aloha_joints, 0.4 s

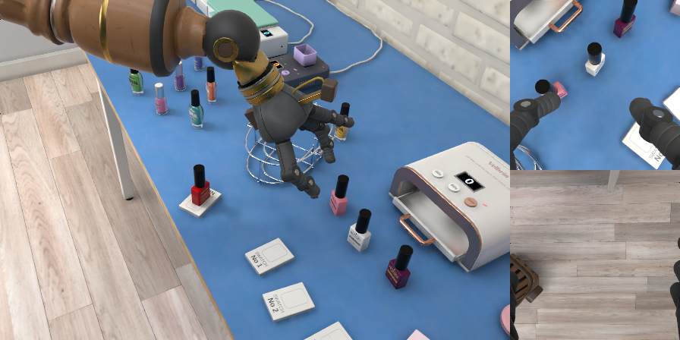R joints 44 8 76 21 -109 46, 692 -246 365, 18 23 -96, 75 -67 -2, 126, tips 0 -75 145, 23 74 147, 0 74 147, -23 74 147. L joints 12 27 73 -146 50 -108, 644 458 141, 61 -2 -80, -11 -99 -7, 58, tips 0 39 145, 23 -101 131, 0 -37 147, -23 -101 131. Torso joints 915. Camera 699 -84 628, -20 71 -68, 95 30 3
[0.213, 0.479, 1.272, -2.546, 0.878, -1.892, 0.46, 0.000, 0.039, 0.145, 0.023, -0.101, 0.131, 0.000, -0.037, 0.147, -0.023, -0.101, 0.131, 0.764, 0.134, 1.333, 0.363, -1.908, 0.801, 1.00, 0.000, -0.075, 0.145, 0.023, 0.074, 0.147, 0.000, 0.074, 0.147, -0.023, 0.074, 0.147, 0.915]

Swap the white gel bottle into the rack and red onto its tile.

[0.465, 0.403, 0.929, -2.520, 0.812, -2.109, 0.46, 0.000, 0.039, 0.145, 0.023, -0.103, 0.128, 0.000, -0.037, 0.147, -0.023, -0.103, 0.128, 0.764, 0.134, 1.335, 0.364, -1.910, 0.801, 1.00, 0.000, -0.075, 0.145, 0.023, 0.074, 0.147, 0.000, 0.074, 0.147, -0.023, 0.074, 0.147, 0.915]
